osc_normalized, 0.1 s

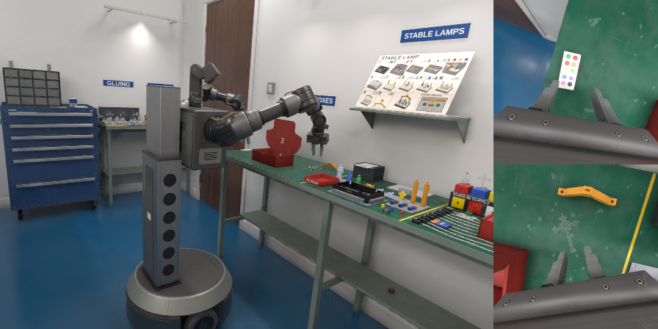R 689 -248 102, 29 13 -95, 43 -90 0, 32. L 617 341 71, 30 3 -95, 10 -100 0, 60. Base. Camera -667 -1408 418, 58 78 -23, 81 -58 7

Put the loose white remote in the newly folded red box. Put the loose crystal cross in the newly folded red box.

[0.015, 0.045, -0.067, -0.003, 0.005, 0.043, 0.43, 0.015, 0.034, -0.017, 0.000, 0.006, 0.004, -0.09, 0.000, 0.000, 0.000]
